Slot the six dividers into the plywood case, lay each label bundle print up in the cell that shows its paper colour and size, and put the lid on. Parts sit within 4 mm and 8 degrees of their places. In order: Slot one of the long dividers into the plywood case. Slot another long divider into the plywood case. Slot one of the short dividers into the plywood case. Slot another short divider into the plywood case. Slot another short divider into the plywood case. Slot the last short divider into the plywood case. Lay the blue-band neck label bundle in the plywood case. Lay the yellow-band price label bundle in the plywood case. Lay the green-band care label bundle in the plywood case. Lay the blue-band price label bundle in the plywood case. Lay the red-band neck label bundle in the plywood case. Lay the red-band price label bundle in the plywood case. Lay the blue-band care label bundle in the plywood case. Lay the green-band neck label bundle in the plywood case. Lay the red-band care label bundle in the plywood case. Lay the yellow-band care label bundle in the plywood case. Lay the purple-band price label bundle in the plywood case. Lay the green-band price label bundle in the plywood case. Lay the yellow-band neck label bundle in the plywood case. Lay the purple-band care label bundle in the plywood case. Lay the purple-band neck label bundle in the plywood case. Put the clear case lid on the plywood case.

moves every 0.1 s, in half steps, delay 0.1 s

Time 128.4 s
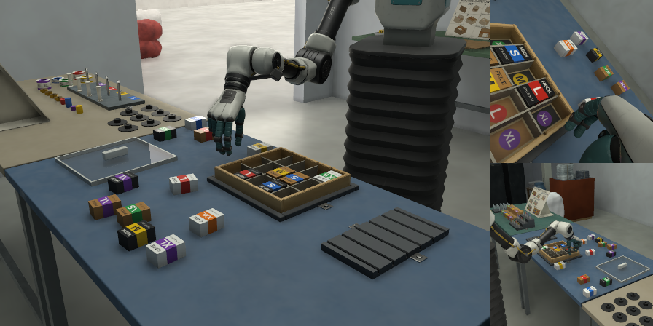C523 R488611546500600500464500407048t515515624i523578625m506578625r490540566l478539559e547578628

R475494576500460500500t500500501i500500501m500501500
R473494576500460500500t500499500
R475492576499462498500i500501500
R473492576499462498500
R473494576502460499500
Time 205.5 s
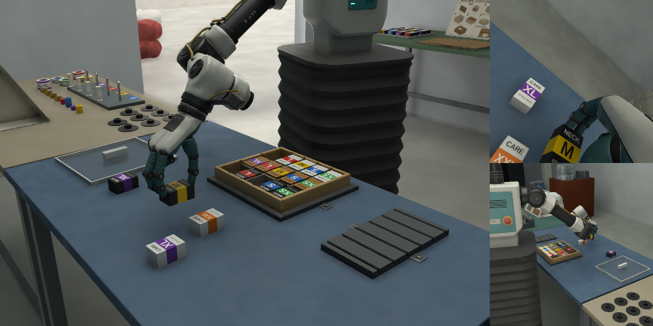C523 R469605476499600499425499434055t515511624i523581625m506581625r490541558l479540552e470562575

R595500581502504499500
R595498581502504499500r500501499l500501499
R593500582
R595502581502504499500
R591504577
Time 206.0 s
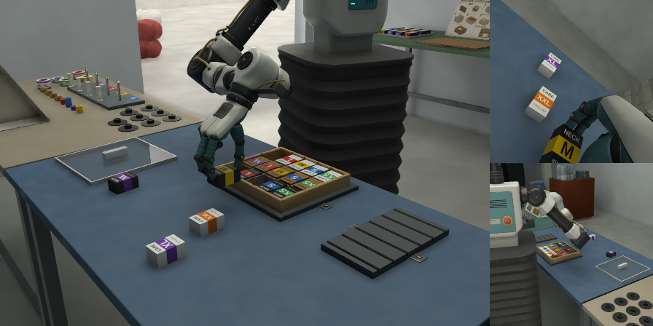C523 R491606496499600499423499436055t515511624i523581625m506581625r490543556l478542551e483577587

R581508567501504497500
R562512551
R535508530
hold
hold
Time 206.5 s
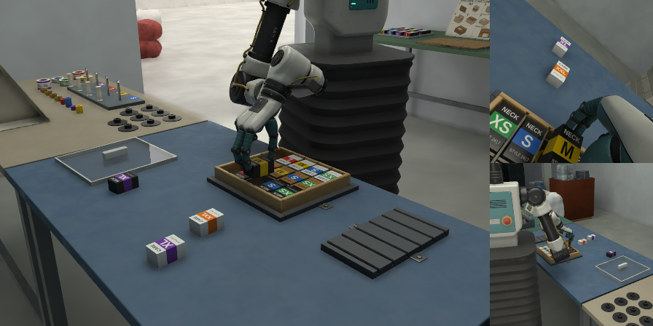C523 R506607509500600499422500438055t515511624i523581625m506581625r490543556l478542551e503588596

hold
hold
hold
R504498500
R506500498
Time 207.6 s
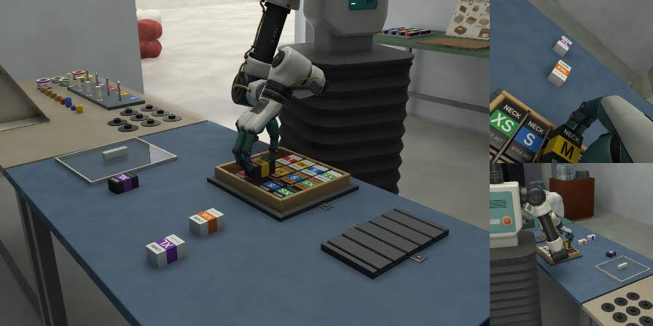C523 R506608509500600500422500438055t515511624i523581625m506581625r490543556l478542551e503588596

R502524499
R503526501
R503522501
hold
R502502499
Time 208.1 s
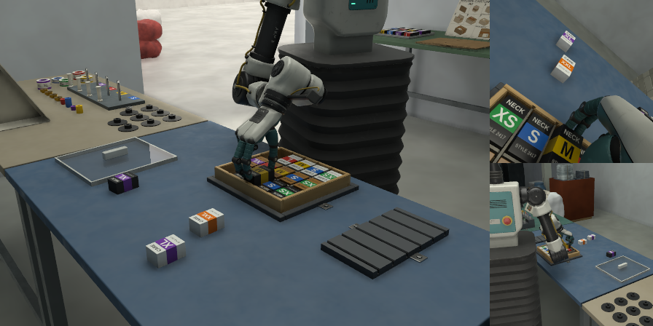C523 R506614509501600500422500438055t515511624i523581625m506581625r490543556l478542551e504589599

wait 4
R502496499
hold
hold
R502496499t500508500i500496500m500496500
R502492499t500499500i500499500m500499500
R502490499t500498500i500502500m500502500
R500486496t500496500i500504500m500504500
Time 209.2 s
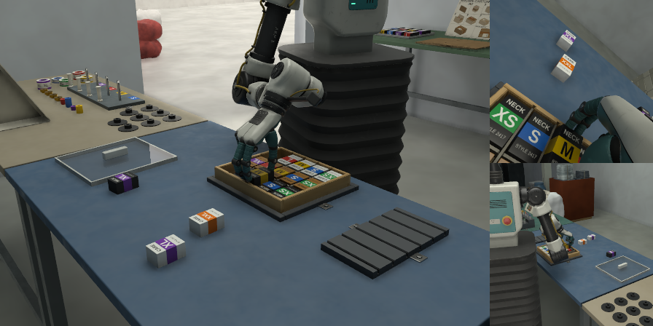C523 R506614508500600500422500438057t515509625i523581625m506582625r490543556l478542551e504589598

R488476479t500494500i500508500m500508500r500499502l500499501
R475466458500498500500r500497503l501497503
R457472433t500497500m500504500r500498506l501498505
R449484417500498500500r500499504
R444494408500498500500r500500503l500500502
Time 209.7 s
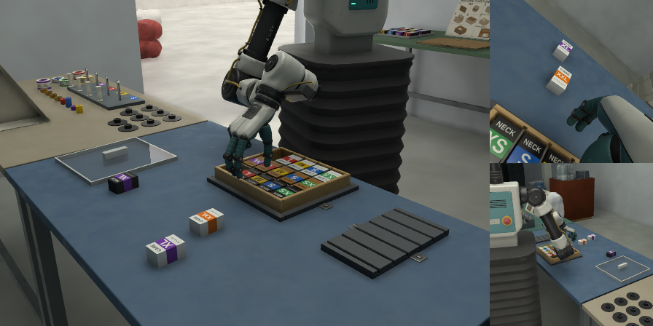C523 R499609499501600500422500437071t515503625i523589625m506589625r490540560l479539554e492583586

R444496408r500500502l500501503
R444496408498498501500r500500502
R444494408498496501500r500500502
R444496410r500500502l500500502
R444496408r500500502
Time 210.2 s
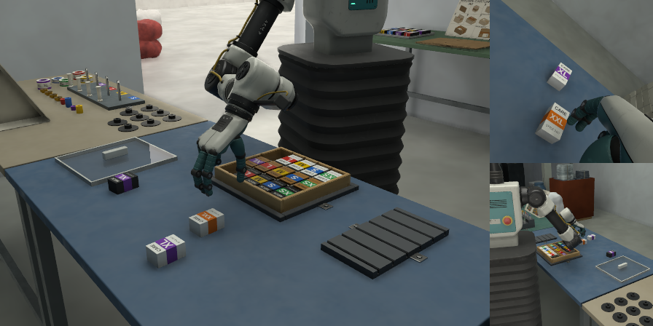C523 R486608478501600500423501436071t515503625i523590625m506589625r490540563l478540558e488577572

R444498408499498503500r500500502
R444496408499496503500l501499501
R444498410
R446498414
R454504423499498503500
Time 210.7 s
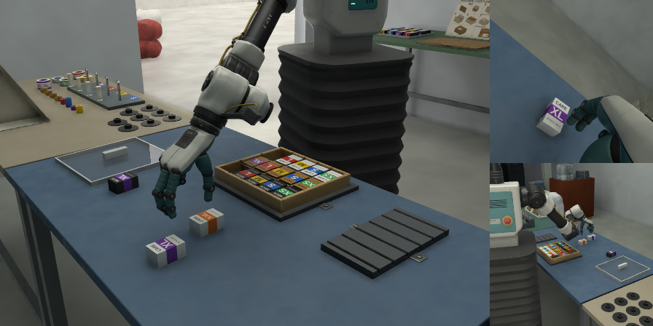C523 R469608453501600501425501434071t515503625i523590625m506589625r490540566l479539560e496568547

R463508437
R479508463
R495502487
hold
R503496503
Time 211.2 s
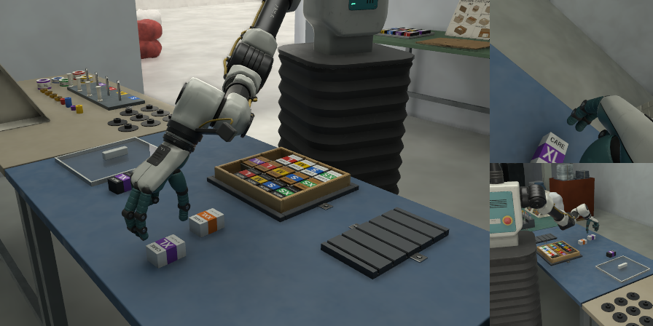C523 R462610442500600501425500434071t515504625i523590625m506589625r490540566l479539560e502561537

hold
hold
R503520503
R503540503
R502550506
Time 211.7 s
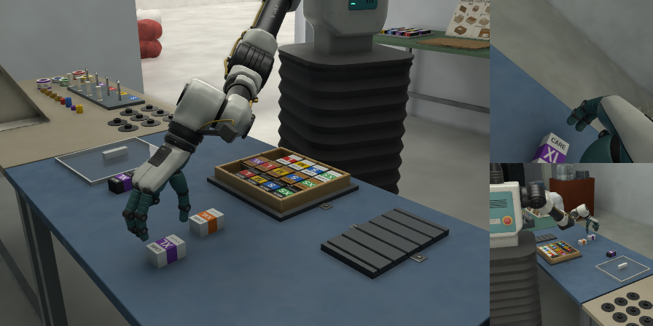C523 R462611442500600500425500434071t515504625i523590625m506589625r490540566l479539560e502561537

R501538504498498501500
R501522504
R501506504
R501496504
hold
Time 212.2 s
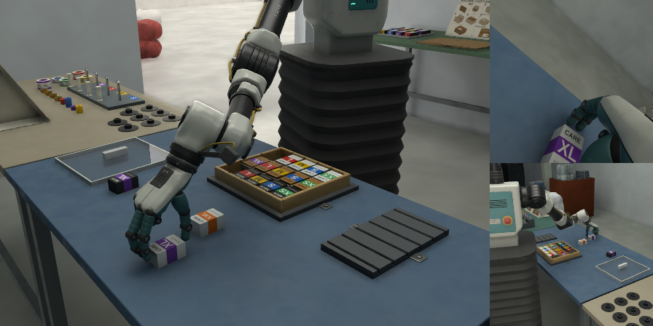C523 R462621442500600500426500433071t515504625i523590625m506589625r490540566l479539560e505561535

hold
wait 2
R500494506
hold
R500494506
hold
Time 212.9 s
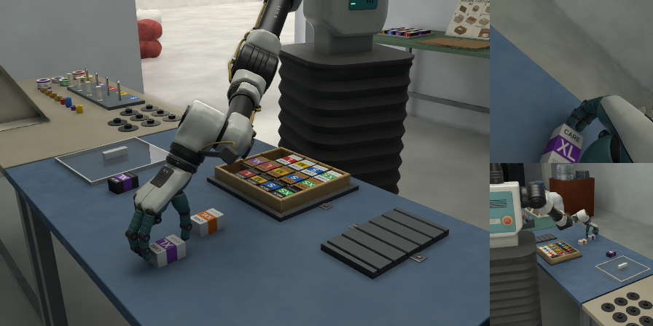C523 R462620442500600500426500433071t515504625i523590625m506589625r490540566l479539560e505561536

hold
R501494504t500504500i500495500m500495500
hold
Ri500495500m500495500
Rt500503500i500495500m500495500
Rt500504500i500495500m500495500
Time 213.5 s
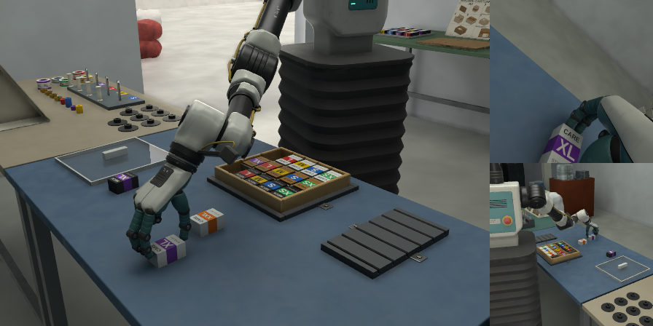C523 R462620442500600500426500433062t515507625i523584625m506584625r490540566l479539560e505561536

Ri500495500m500495500
Rt500499500i500495500m500495500
Rt500503500i500498500m500498500l500500499
Rt501510500i500497500m500497499r500500498l500500498
Rt501518499i500496500m500496499r500500497l501500497
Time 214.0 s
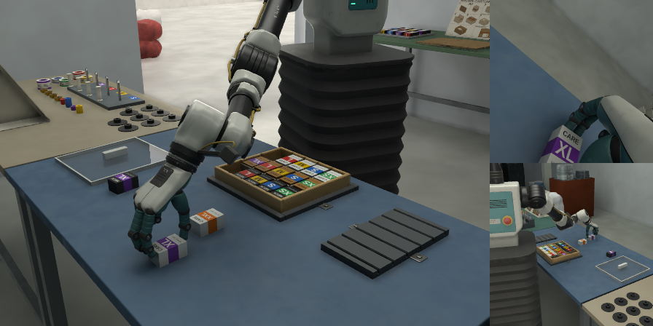C523 R462620442500600500426500433057t515507625i524580625m506580626r490540566l479539560e505561536

R501478504t501516499m500495499
R502444506t501515498i499492499m500492498r500500497l501500497
R508418514i499491499m500491498r500500497
R522420535500498500500l500500498
R534434551500496500500r500500497l500500498
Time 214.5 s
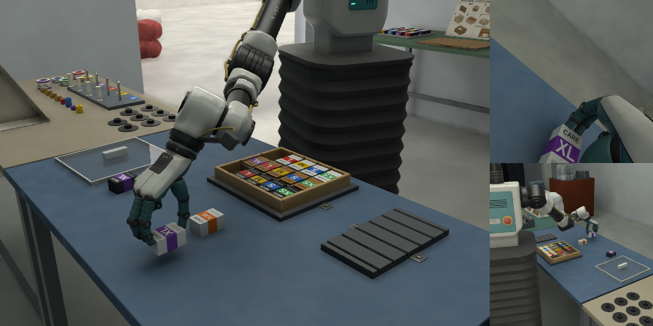C523 R463610443499600499426499433055t515510624i524580625m506580625r490540561l479539555e499564542

R548456570502494499500
R560476584501492497500t500516499m500493499r500501497l500501498
R569492596501492497500
R573496603501492497500
R576496604502492499500r500501498l500501498
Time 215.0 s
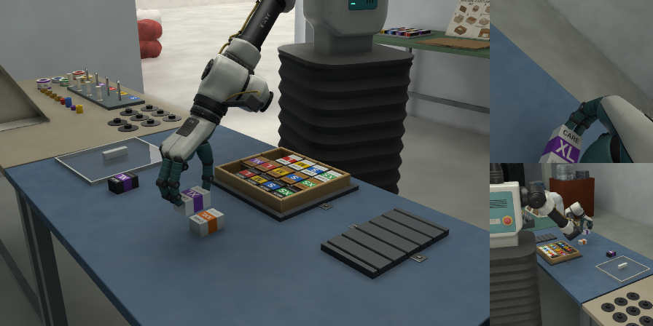C523 R475603460500600499429499429055t515510624i524580626m506580625r490540558l479540553e489571558

R576498604502492499500
R575500602502492499500
R573500603501492497500t501515499m500492498r499502499l500501499
R575500602501494497500
R575498602502494499500
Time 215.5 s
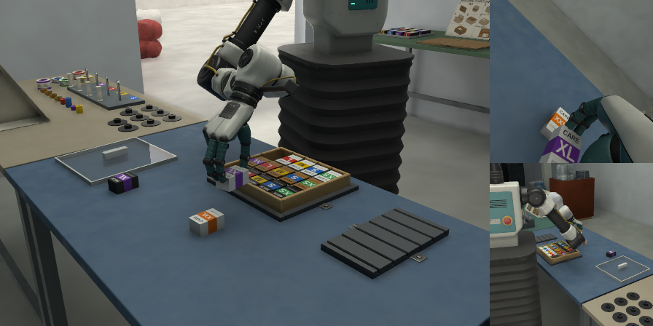C523 R495603487500600499435499424055t514510624i524580626m506580625r490542556l478542551e483577582

R575500602502492499500
R575500600502492499500
R572500594502492499500
R564498583
R545498558502496499500
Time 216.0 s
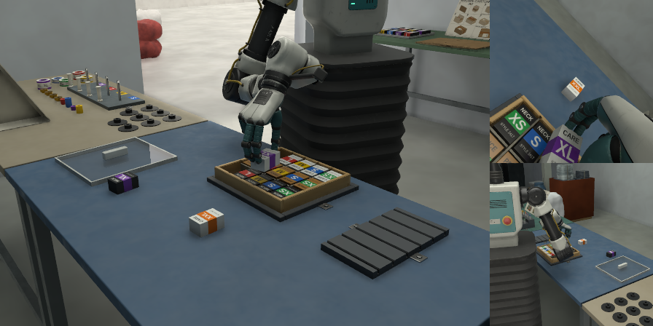C523 R512603511500600499440499420055t514510624i524580626m507580625r490543556l478542551e507590602

R523500527
R507500506
hold
hold
hold
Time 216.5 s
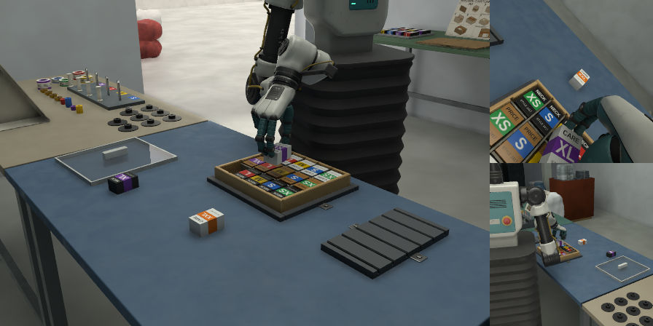C523 R516603517501600500441500420055t514510624i524580626m507580625r490543556l478542551e513591606

Rt502516499
R506498498
R505498496
R505498496
hold
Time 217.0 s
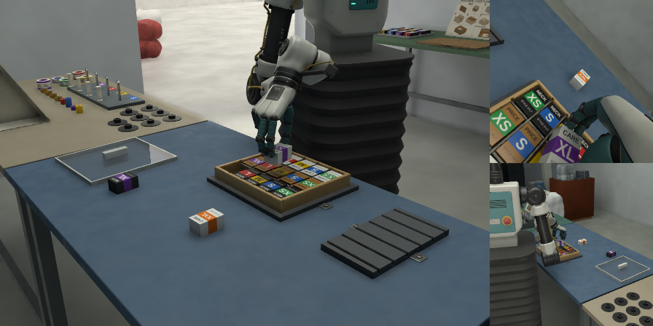C523 R517603517501600500441500420055t515510624i524580626m507580625r490543556l478542551e514591606

hold
hold
B500502497
B497510486
B494522468
B492533451
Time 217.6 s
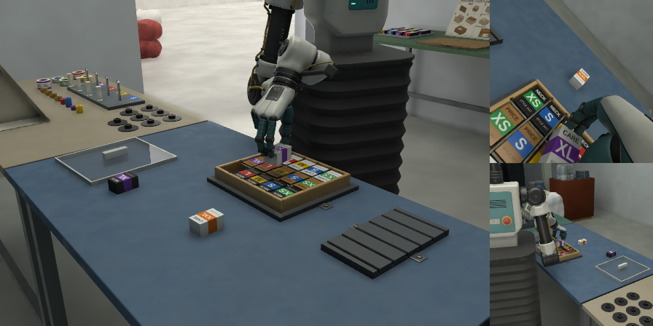C523 R516604519501600500438501421055t515510624i524580626m507580625r490543556l478542551e519591611

B491540441
B491542439
B491539443
B493531453
B495520470
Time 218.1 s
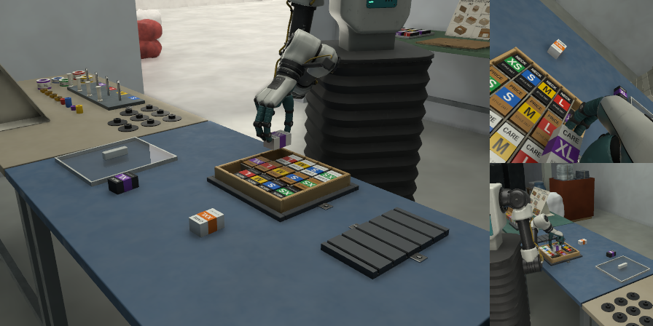C523 R518602544500600499423500436055t515510624i524580626m507580625r490543556l478542551e536591632

hold
R494502496
hold
hold
hold
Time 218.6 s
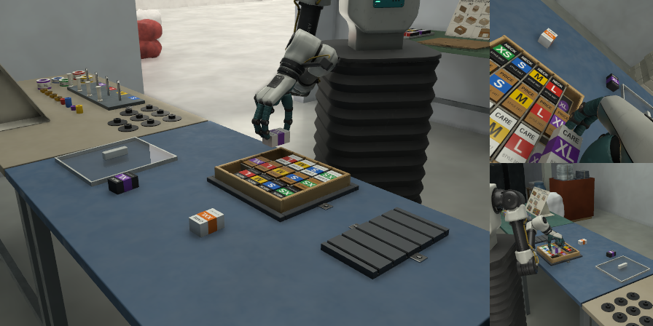C523 R516603547501600500421501438055t515510624i524580626m507580625r490543556l478542551e538591634

hold
hold
hold
hold
R504518499
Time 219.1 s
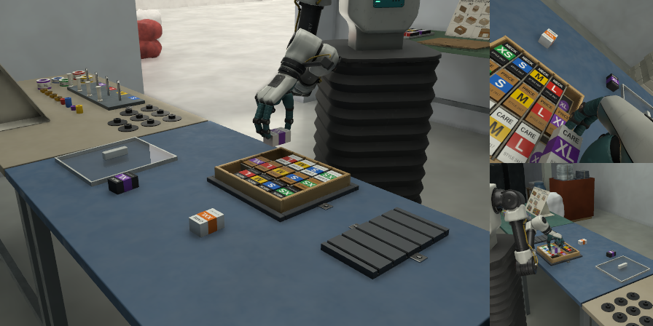C523 R518603547501600500421500438055t515510624i524580626m507580625r490543556l478542551e539591634

R507534497
R508530499
Rt500516499i500493499m499493499
R504498499500498500500
hold
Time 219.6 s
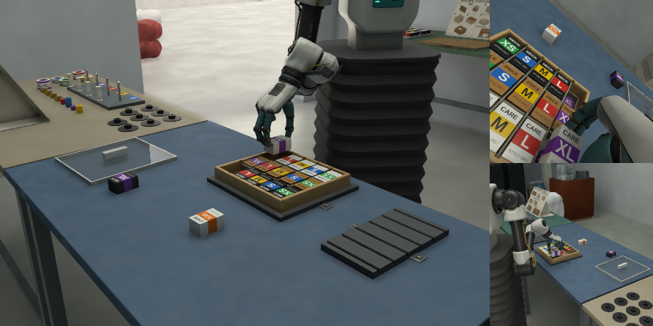C523 R518608547501600500421500438055t515510624i524580625m506580625r490543556l478542551e541591636

hold
R500500500498498501500
R499506503496498501500
R499516503
R501526502
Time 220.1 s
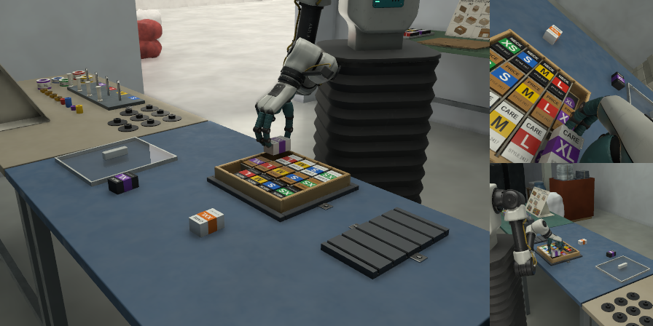C523 R518609547500600498422499437055t515510625i524580625m506580625r490543556l478542551e540590639

R502528499
R504524499
hold
hold
R502498499
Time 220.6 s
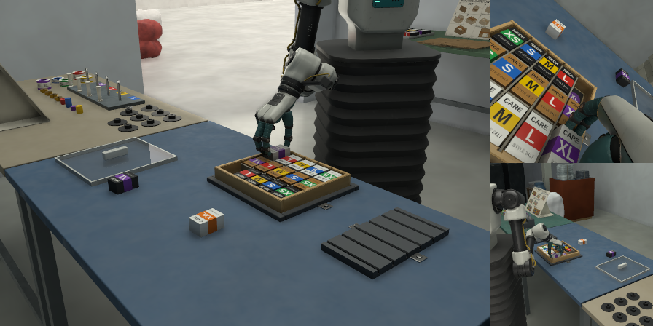C523 R518615547500600498422499437055t515510625i524580625m506580625r490543556l478542551e541590640

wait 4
R499498498
hold
hold
hold
R502494499t500511499i499494499m500494499
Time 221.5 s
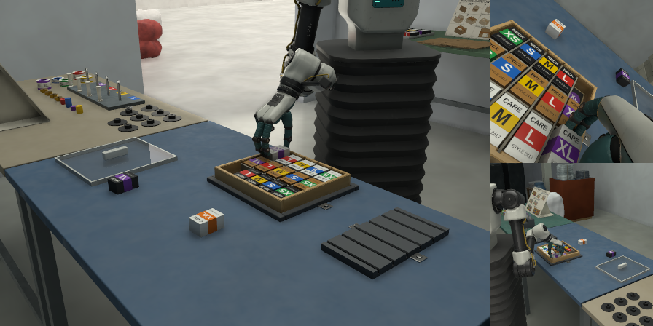C523 R517615547500600498422499437055t515510625i524580625m506580625r490543556l478542551e540590641

R502492499t500504500i500498500m500498500
R502490499t500499500i500501500m500501500
R499486496t500497500i500503500m500503500
R480474482500498500500t500495500i500505500m500505500
R457464465t500493500i500509500m500509500r500498504l500498504
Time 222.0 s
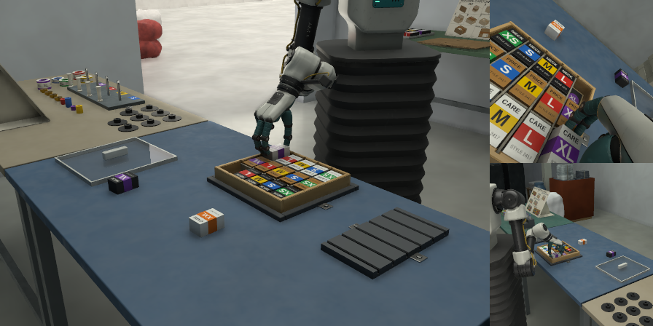C523 R517613547500600498422499437060t515507625i524582625m506582626r490543556l478542551e536589639

R430470450502496499500t500497500i500507500m500507500r500499504l500499503
R411484440502496499500i500504500r500498507l501498506
R398494440501496502500l501499502
R398496445t500501500r500500504l501498503
R396496452500496500500r500500502l501499503
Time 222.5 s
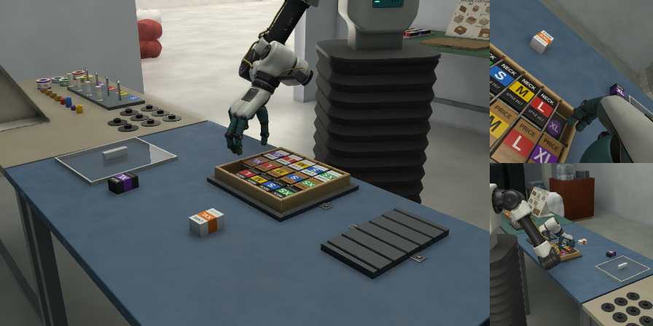C523 R496609534500600499424500435071t515503625i524590625m506590626r490540563l479540556e499573629

R394494457500496500500r500500502
R390496463500496500500r500500502
R389498467r500500502
R386496471501496502500l500501501
R385496473
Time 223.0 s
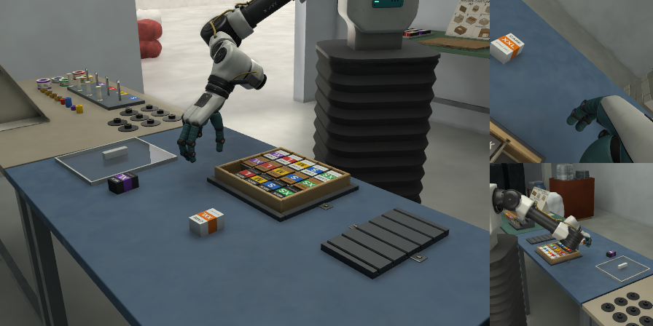C523 R469609525501600500426501433071t515504625i524590625m506590626r490541566l479539559e479549622

R384496476499496503500
R385496480498496501500
R386496481
R387500483501496502500
R401508486
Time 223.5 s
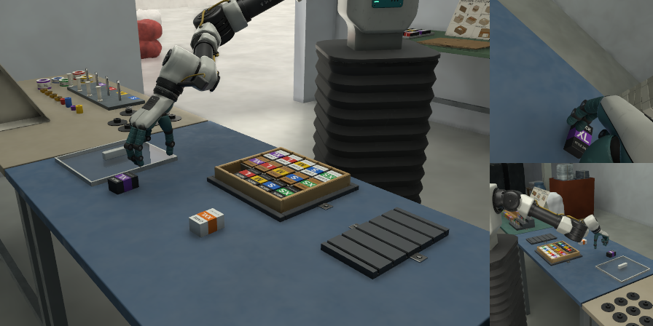C523 R439608519501600500428501430071t515504625i524590625m506590626r490541566l479539560e479549613

R421512489
R457510495501498502500
R489504498
hold
hold
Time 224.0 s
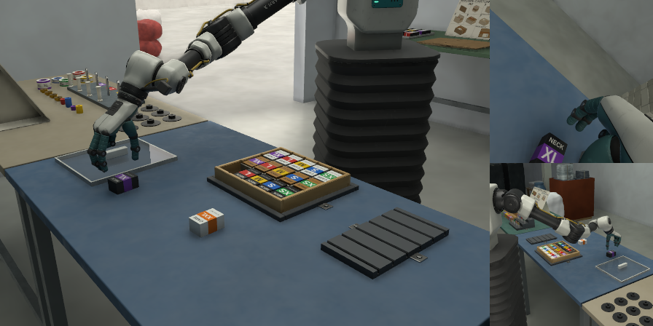C523 R424610518501600501429501429071t515504625i524590625m506590626r490541566l479539560e483553605

hold
hold
hold
R505498502
R506498504
hold
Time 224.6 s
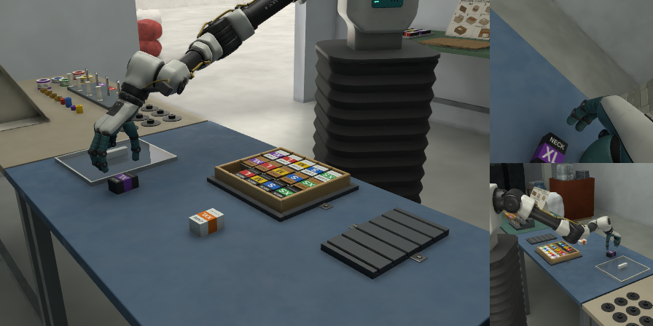C523 R425611518500600501430500429071t515504625i524590625m506590626r490541566l479539560e483553605

hold
hold
R503518501
R503538501498500501500
R505548502
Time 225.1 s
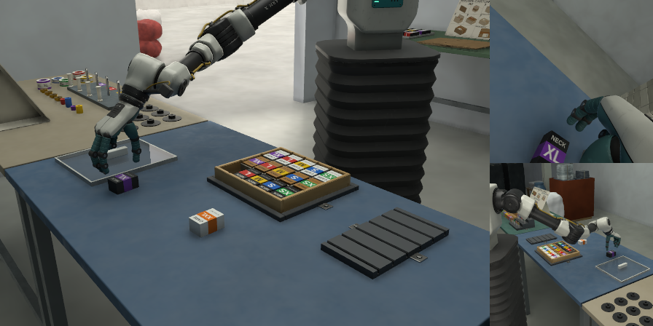C523 R425615518500600500430500429071t515504625i524590625m506590626r490541566l479539560e485556604

R504538500
R504522500
hold
hold
hold
hold
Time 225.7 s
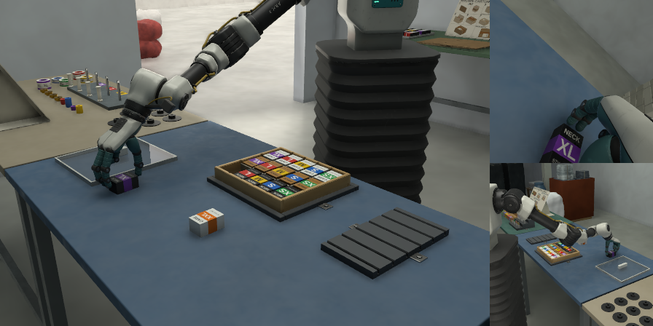C523 R425620518500600500430500429071t515504625i524590625m506590626r490541566l479539560e487559602

hold
R501494502
hold
R501494502
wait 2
Rt500504500i500495500m500495500
hold
Rt500504500i500495500m500495500
Rt500504500i500495500m500495500
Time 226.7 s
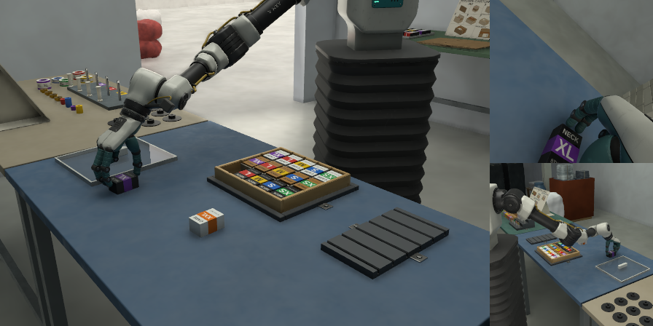C523 R425620518500600500430500429063t515507625i524585625m506585626r490541566l479539560e487559602

Rt500504500i500495500m500495500
Rt500504500i500495500m500495500
Rt500499500i500499500m500499500
Rt500505500i500498500m500498499r500500499l500500499
Rt500512500i499496500m500495499r500500497l500500497
Rt501516499i499494500m500493499
R505476502r500500497
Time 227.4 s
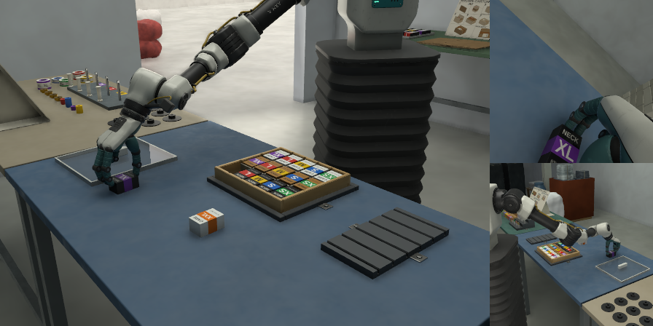C523 R425620518500600500430500429056t515510625i524581625m506581625r490541564l479539558e487559602

R505442502t501515498i500492499m500492498r500500497l501501498
R526420505l501501498
R562426511500502500500r500500497l501501498
R598452516502506499500r500500497l500500498
R618476517501506497500
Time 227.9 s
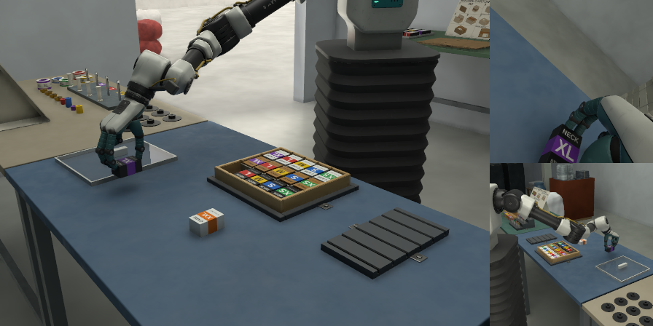C523 R432607519499600500429499430055t515510624i524580625m506581625r490541561l479540555e478547614

R624492517499506498500m500493499r500501497l500500498
R624496517499506498500
R624498517501506497500
R622498516501506497500r500501498l500501498
R622498516502506499500
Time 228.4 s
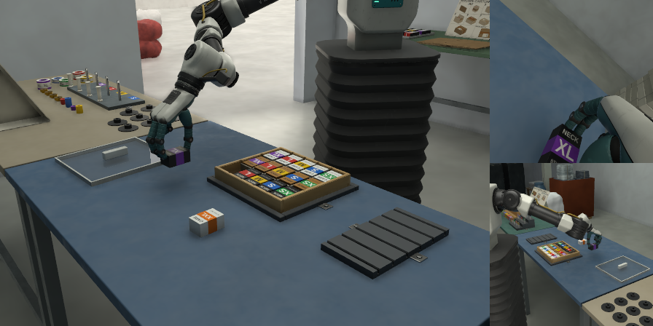C523 R459606522499600500426499433055t515510624i524580625m506581625r490541557l479540552e476544620

R623498515500506500500
R616502513500506500500
R603510512
R572510509502504499500
R536506504
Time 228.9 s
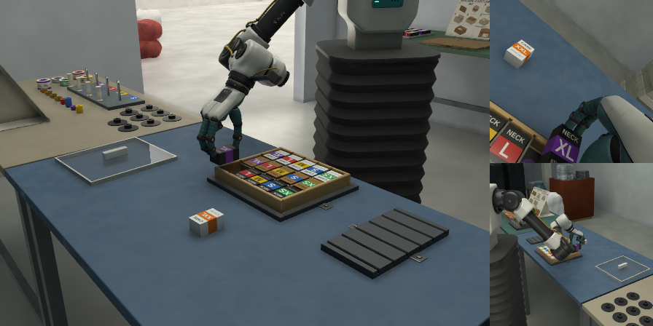C523 R490607526500600499422499437055t515510624i524580625m506581625r490542556l478541551e502577621

hold
hold
hold
hold
hold
